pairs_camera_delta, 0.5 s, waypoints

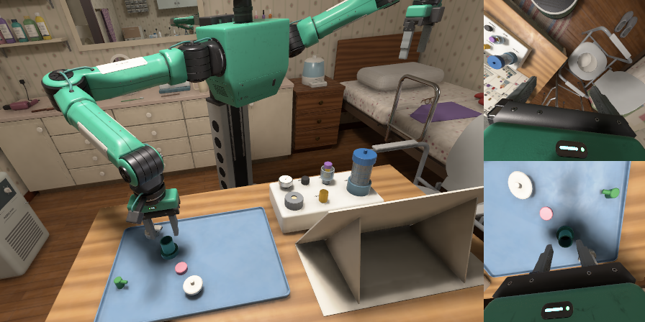R -203 186 661, 7 84 53, -99 14 -9, 48. L 517 -333 763, 8 84 53, 78 -38 49, 110. Base. Camera 579, -8 -84 -53

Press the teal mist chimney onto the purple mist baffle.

R: position x=+0 y=+15 z=+9 | L: position x=+0 y=+0 z=+0 rotation rx=-0.1 ry=+0.0 rz=+0.0 | base forward=+0 left=+0 turn_left=+0.0
